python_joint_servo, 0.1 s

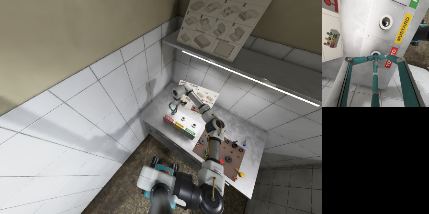R joints 83 10 -78 61 -100 96 82, 599 64 175, -3 2 -100, -85 53 3, 6, tips 0 -7 199, 9 6 199, -10 6 199. Torso joints 435. Base. Camera 50 17 1097, 51 17 -85, 31 -95 0
arm.servo_j([1.456, 0.167, -1.362, 1.072, -1.737, 1.680, 1.440])
arm.gripper.move(0.006)
arm.move_thumb(0.000, -0.007, 0.199)
arm.move_index(0.009, 0.006, 0.199)
arm.move_middle(-0.010, 0.006, 0.199)
torso.move(0.435)
base.move(0.000, 0.000, 0.000)

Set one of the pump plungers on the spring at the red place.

arm.servo_j([1.456, 0.167, -1.362, 1.073, -1.737, 1.680, 1.440])
arm.gripper.move(0.004)
arm.move_thumb(0.000, 0.004, 0.195)
arm.move_index(-0.009, -0.004, 0.191)
arm.move_middle(0.009, -0.003, 0.192)
